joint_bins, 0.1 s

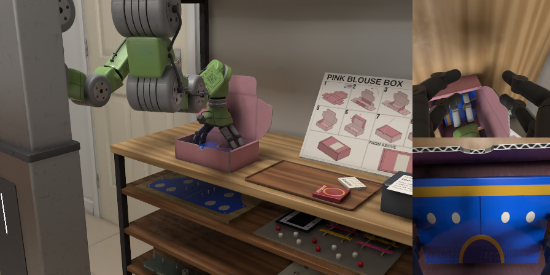R joints -24 9 55 33 41 -121 -26, 539 7 807, 0 -1 -100, -3 100 -1, 126, tips 18 -87 138, 18 87 137, -18 87 138, -18 -88 137. L joints 11 -10 67 70 69 -139 -131, 558 221 957, 34 -20 -92, 94 1 34, 54, tips 19 35 146, 18 -35 147, -18 -35 147, -18 35 147. Torso joints 676. Base. Camera -553 -923 1266, 72 64 -28, 67 -75 -1

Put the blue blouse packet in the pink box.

128 129 125 128 126 131 126 255 128 128 128 128 128 128 128 128 128 128 128 128 128 128 128 128 128 128 128 109 128 128 128 128 128 128 128 128 128 128 128 128 128 128 128 128
